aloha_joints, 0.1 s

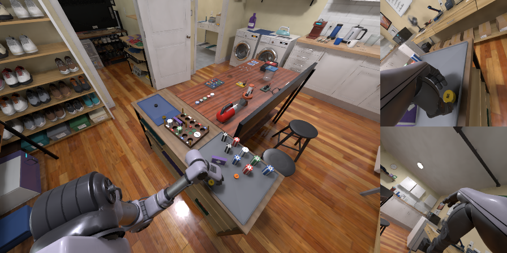R joints -52 32 129 -120 -32 141, 318 -250 190, 88 0 -47, 47 0 88, 96, tips 15 -12 123, 26 105 124, 5 106 125, -16 106 122, -40 102 103. L joints -2 2 122 25 -89 -33, 427 212 37, 0 0 -100, -77 64 0, 41, tips 15 -19 124, 23 -74 125, 5 -74 126, -11 -40 66, -27 -38 59. Torso joints 547. Base. Head 59 48. Camera 200 68 759, 34 57 -75, 86 -51 0
[-0.029, 0.042, 2.121, 0.428, -1.560, -0.568, 0.42, 0.015, -0.019, 0.124, 0.023, -0.074, 0.125, 0.005, -0.074, 0.126, -0.011, -0.040, 0.066, -0.027, -0.038, 0.059, -0.906, 0.552, 2.253, -2.098, -0.559, 2.466, 1.00, 0.015, -0.012, 0.123, 0.026, 0.105, 0.124, 0.005, 0.106, 0.125, -0.016, 0.106, 0.122, -0.040, 0.102, 0.103, 0.547, 0.000, 0.000, 0.000, 1.034, 0.841]

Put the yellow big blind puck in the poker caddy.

[-0.041, 0.045, 2.091, 0.426, -1.518, -0.577, 0.42, 0.015, -0.019, 0.124, 0.023, -0.074, 0.125, 0.005, -0.074, 0.126, -0.011, -0.040, 0.066, -0.027, -0.038, 0.059, -0.905, 0.551, 2.253, -2.097, -0.559, 2.465, 1.00, 0.015, -0.012, 0.123, 0.026, 0.105, 0.124, 0.005, 0.106, 0.125, -0.016, 0.106, 0.122, -0.040, 0.102, 0.103, 0.547, 0.000, 0.000, 0.000, 1.031, 0.841]
